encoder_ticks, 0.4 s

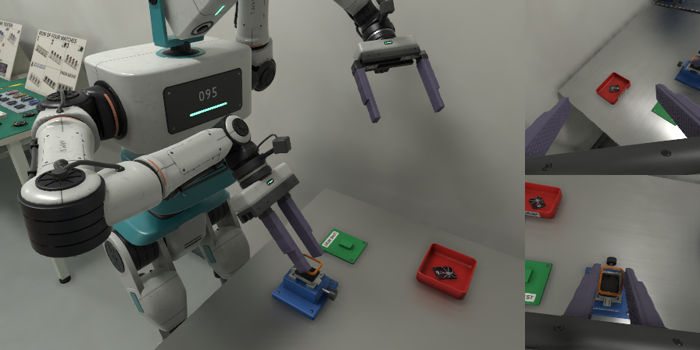R joints 93 27 -95 131 -134 92 98, 461 -48 90, 69 8 -72, 11 -99 0, 35. L joints 169 -16 138 126 -100 -68 59, 458 272 278, 66 -41 -63, -59 -80 -10, 128. Torso joints 315. Base. Camera 726 -462 556, -58 63 -52, 73 68 1
3102,2354,967,3534,523,3092,3165,35,3965,1865,3613,3481,911,1278,2719,128,315,0,0,2048

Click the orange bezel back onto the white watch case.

3095,2355,962,3533,512,3087,3166,0,3966,1865,3613,3481,911,1277,2719,128,315,0,0,2048
